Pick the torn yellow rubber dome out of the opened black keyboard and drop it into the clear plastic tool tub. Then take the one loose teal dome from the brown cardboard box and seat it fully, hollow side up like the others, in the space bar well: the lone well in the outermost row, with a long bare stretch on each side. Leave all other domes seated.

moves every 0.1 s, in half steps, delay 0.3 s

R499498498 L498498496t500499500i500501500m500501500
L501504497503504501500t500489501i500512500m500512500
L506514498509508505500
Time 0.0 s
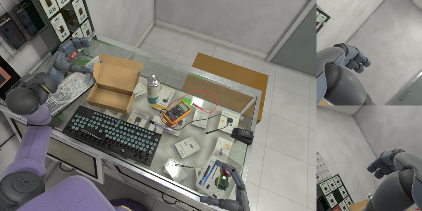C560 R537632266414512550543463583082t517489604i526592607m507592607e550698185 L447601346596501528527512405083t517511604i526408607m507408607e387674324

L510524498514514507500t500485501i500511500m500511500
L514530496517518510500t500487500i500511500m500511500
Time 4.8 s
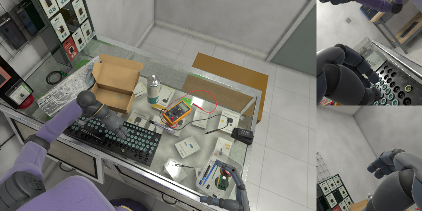C560 R537632266414512550543464583082t517489604i526592607m507592607e550698185 L463690320529594483418534547007t517471606i526448606m507448606e378691308

L506510478520500516500
L507514475520500517500
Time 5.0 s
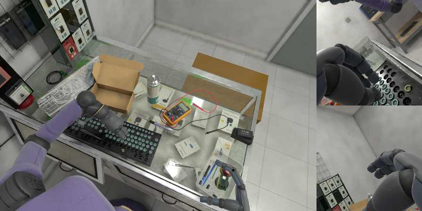C560 R537632266414512550543464583082t517489604i526592607m507592607e550698185 L463691320528595484418532547007t517471606i526448606m507448606e378691308

L507514475522500517500
L504512479522500517500
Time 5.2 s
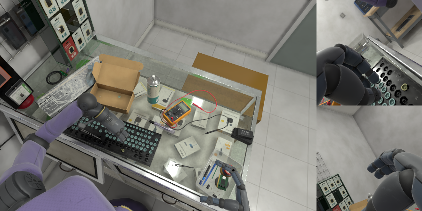C560 R537632266414512550543464583082t517489604i526592607m507592607e550698185 L463692318524597490417526549007t517471606i526448606m507448606e378690309

L503512481520498516500
L504520483513498510500
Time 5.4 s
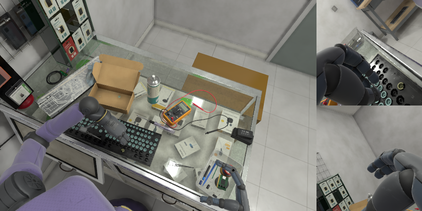C560 R537632266414512550543464583082t517489604i526592607m507592607e550698185 L464693316517598497415516551007t517471606i526448606m507448606e378689310

L503528486507500506500
L500528489
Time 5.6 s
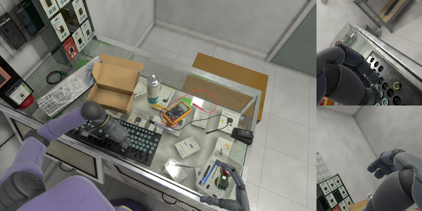C560 R537632266414512550543464583082t517489604i526592607m507592607e550698185 L464695314511599506415506552007t517471606i526448606m507448606e379688312

L498524496
L499514498
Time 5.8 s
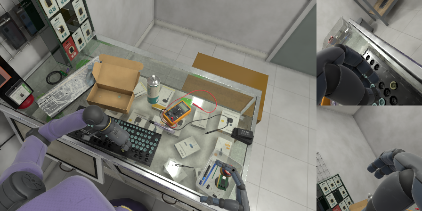C560 R537632266414512550543464583082t517489604i526592607m507592607e550698185 L465697313507599511414500551007t517471606i526448606m507448606e380687313

hold
hold
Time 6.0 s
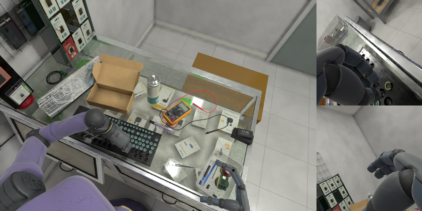C560 R537632266414512550543464583082t517489604i526592607m507592607e550698185 L465701311505599512414498551007t517471606i526448606m507448606e380688311

hold
L498502494
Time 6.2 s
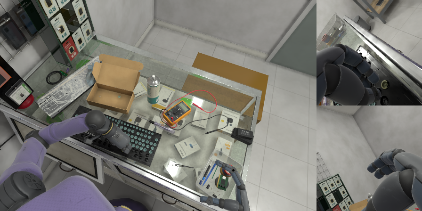C560 R537632266414512550543464583082t517489604i526592607m507592607e550698185 L465703312505599512414498551007t517471606i526448606m507448606e379689311

L496508491
L496510491
L496510495e501510491
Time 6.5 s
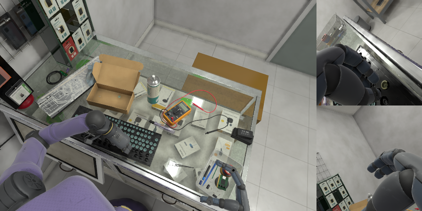C560 R537632266414512550543464583082t517489604i526592607m507592607e550698185 L465703312505599512414498551007t517471606i526448606m507448606e379689311

L496506500
L494500502
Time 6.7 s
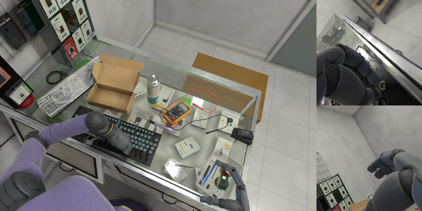C560 R537632266414512550543464583082t517489604i526592607m507592607e550698185 L465704311505599512414498551007t517471606i526448606m507448606e379689310

R498496496 L494498502
L494500500
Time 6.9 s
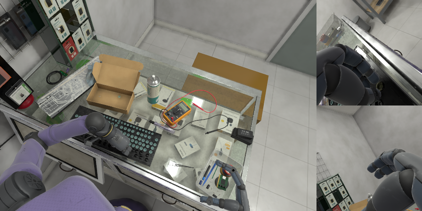C560 R537632266414512550543464583082t517489604i526592607m507592607e550698185 L464705310505599512414498551007t517471606i526448606m507448606e378690309

L496500500
hold
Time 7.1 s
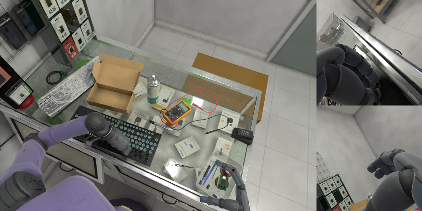C560 R537632266414512550543464583082t517489604i526592607m507592607e550698185 L464706311505599512414498551007t517471606i526448606m507448606e378690309

hold
L499498498
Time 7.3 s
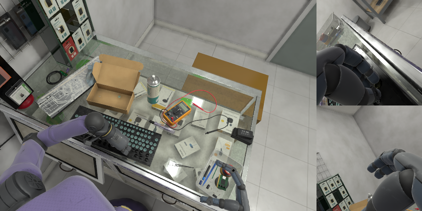C560 R537632266414512550543463583082t517489604i526592607m507592607e550698185 L463706311505599512414498551007t517471606i526448606m507448606e377690308

hold
Lt500495500i500505500m500505500
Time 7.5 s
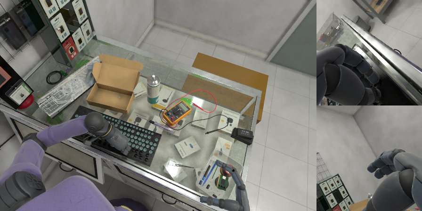C560 R537632266414512550543463583082t517489604i526592607m507592607e550698185 L463706311505599512414499551007t517471606i526448606m507448606e377690308

hold
Lt500495500i500505500m500505500
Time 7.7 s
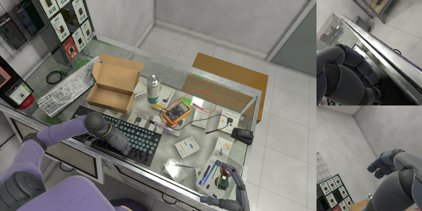C560 R537632266414512550543463583082t517489604i526592607m507592607e550698185 L463706311505599512414498551007t517471606i526448606m507448606e377690308

Lt500499500i500501500m500501500
Lt500499499i500500499
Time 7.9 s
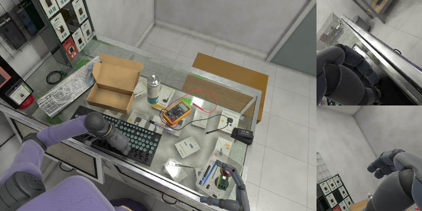C560 R537632266414512550543463583082t517489604i526592607m507592607e550698185 L463706311505599512414498551005t517470606i526449607m507449607e377690308

Lt500497499i500502499m500501499
hold
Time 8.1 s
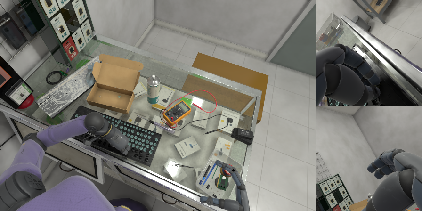C560 R537632266414512550543464583082t517489604i526592607m507592607e550698185 L463706311505599512414498551000t517468606i526452607m507452607e377690308

Lt500498500
Lm500501500
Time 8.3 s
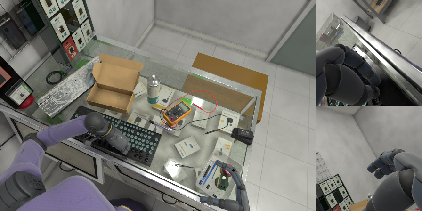C560 R537632266414512550543464583082t517489604i526592607m507592607e550698185 L463706311505599512414498551000t517467606i526453607m507453607e377690308

L499492498
L499482498i500501500
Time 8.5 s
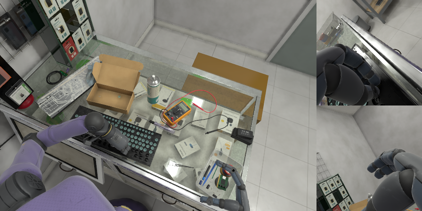C560 R537632266414512550543464583082t517489604i526592607m507592607e550698185 L463706311505599512414498551000t517466605i526453606m507453606e377690308

L499474498497500499500
L499474498490500496500
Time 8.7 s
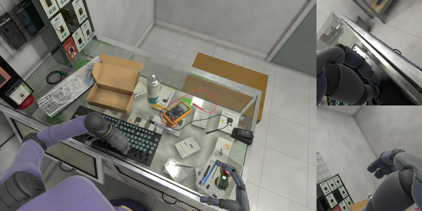C560 R537632266414512550543464583082t517489604i526592607m507592607e550698185 L463706311505599512414498551000t517466606i526454606m507454606e377690308

L498476501484500494500
L498476501484500494500
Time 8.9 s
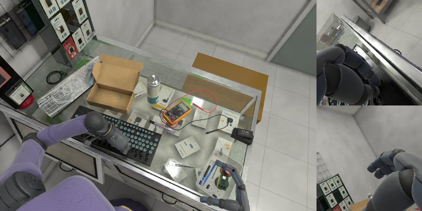C560 R537632266414512550543464583082t517489604i526592607m507592607e550698185 L463705311505599512414498551000t517466606i526454606m507454606e377690309

L497480499490500496500
L499490498495500498500
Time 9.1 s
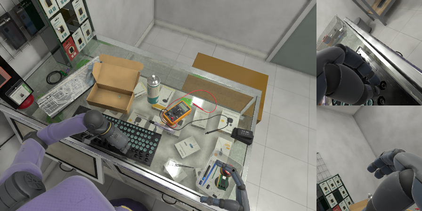C560 R537632266414512550543464583082t517489604i526592607m507592607e550698185 L463702311506599510414500551000t517466606i526454606m507454606e378689310

L499496498
hold
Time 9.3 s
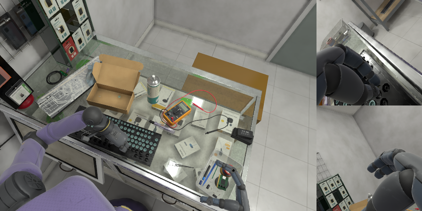C560 R537632266414512550543464583082t517489604i526592607m507592607e550698185 L463699311509600502414507551000t517466606i526454606m507454606e378689310

hold
L512480493499500498500
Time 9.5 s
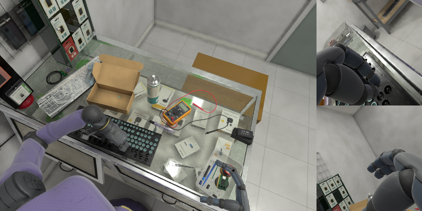C560 R537632266414512550543464583082t517489604i526592607m507592607e550698185 L463698311510600500414508551000t517466606i526454606m507454606e378689310

L530462488499498498500
L542448482498496496500
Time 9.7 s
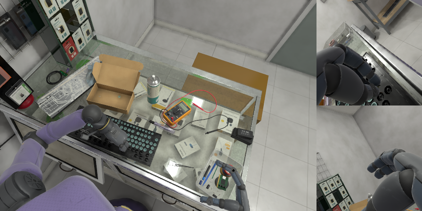C560 R537632266414512550543464583082t517489604i526592607m507592607e550698185 L463698311510599500414509551000t517466606i526454606m507454606e378689310

L550442479498496496500
L559438475496496495500
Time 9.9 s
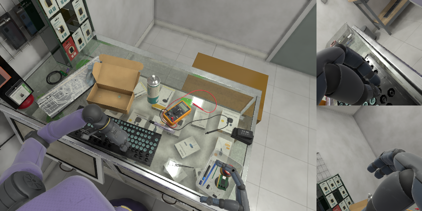C560 R536632266414512550543463583082t517489604i526592607m507592607e550698185 L464697311511599500414509551000t517466606i526454606m507454606e379689311

L571440472496496495500
L586450466497494493500
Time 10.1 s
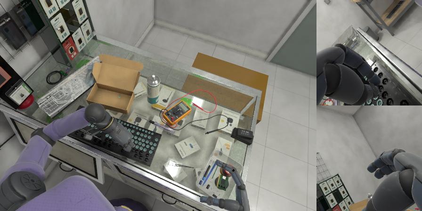C560 R537632266414512550543464583082t517489604i526592607m507592607e550698185 L469692309512599499414510550000t517466606i526454606m507454606e384689314

L593462463497494493500e607502503
L599474461494492492500
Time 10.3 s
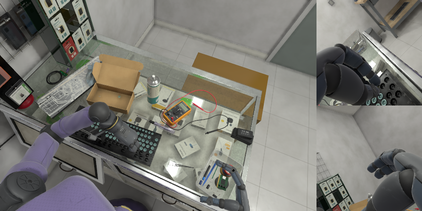C560 R537632266414512550543464583082t517489604i526592607m507592607e550698185 L477684306514599498413513548000t517466606i526454606m507454606e393688317

L600484460494492490500
L600492460495492489500
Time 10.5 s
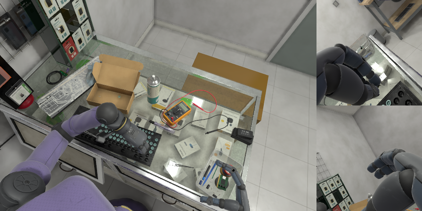C560 R537632266414512550543464583082t517489604i526592607m507592607e550698185 L487679303516599497412516546000t517466606i526454606m507454606e403687319

L599496463496492491500
L599498463496492491500
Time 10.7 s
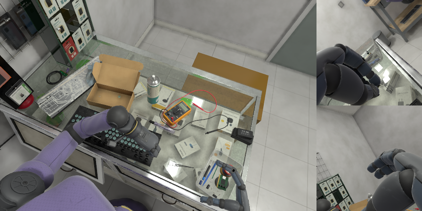C560 R537632266414512550543464583082t517489604i526592607m507592607e550698185 L498677299519598495412519543000t517466606i526454606m507454606e415687319

L599498463496492491500
L600498460494492492500
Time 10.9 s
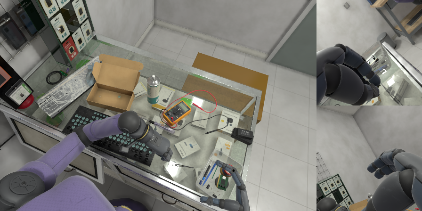C560 R537632266414512550543464583082t517489604i526592607m507592607e550698185 L507676295522597494411522541000t517466606i526454606m507454606e424688317

L600498460494492490500e563480480
L599500463495492489500t501498500e551462498
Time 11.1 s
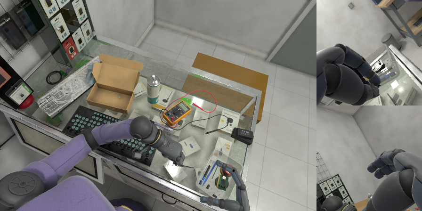C560 R537632266414512550543464583082t517489604i526592607m507592607e550698185 L521676291525596493411526537000t517466606i526454606m507454606e433687314

R497498499 L596504466495490489500e548456500
L588520467494492492500t501498499e545474483
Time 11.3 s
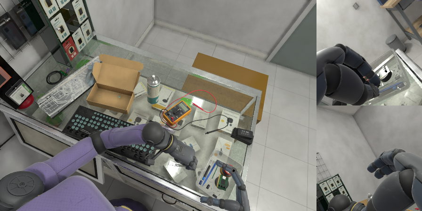C560 R537632266414512550543464583082t517489604i526592607m507592607e550698185 L532676286528596491411529534000t517466606i526454606m507454606e441687310

L575538473495494493500
L552552480498496494500m500501500
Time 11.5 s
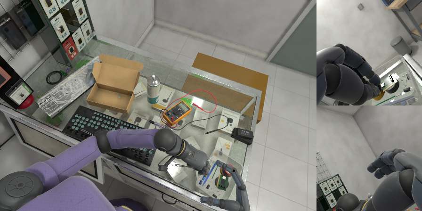C560 R537632266414512550543463583082t517489604i526592607m507592607e550698185 L543677282532594491411533531000t517465606i526454606m507454606e447683310

L531558487498498494500
L518556492498498496500
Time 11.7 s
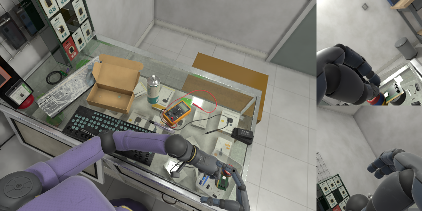C560 R537632266414512550543463583082t517489604i526592607m507592607e550698185 L550678279534594490411535528000t517465606i526454606m507454606e452679308

L511544495499498498500
L506524498499498498500
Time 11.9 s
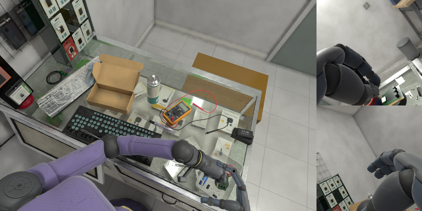C560 R537632266414512550543463583082t517489604i526592607m507592607e550698185 L558686277536593490411537527000t517465605i526454606m507454606e455681304

hold
L497498499
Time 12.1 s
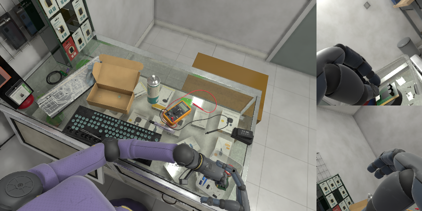C560 R537632266414512550543463583082t517489604i526592607m507592607e550698185 L560692276537592489411538526000t517465605i526454607m507454607e455683302

hold
hold
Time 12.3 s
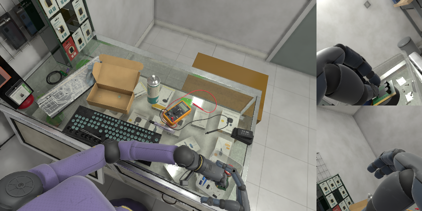C560 R537632266414512550543463583082t517489604i526592607m507592607e550698185 L561694276537592489411539525000t517465605i526454607m507454607e455685301

hold
L496496500
L494496500
hold
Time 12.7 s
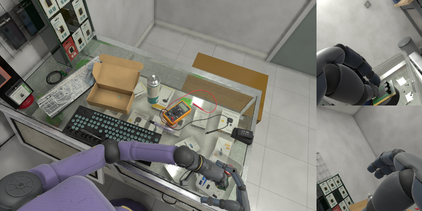C560 R537632266414512550543463583082t517489604i526592607m507592607e550698185 L561694276538592489411539525000t517465605i526454607m507454607e455685300

hold
hold
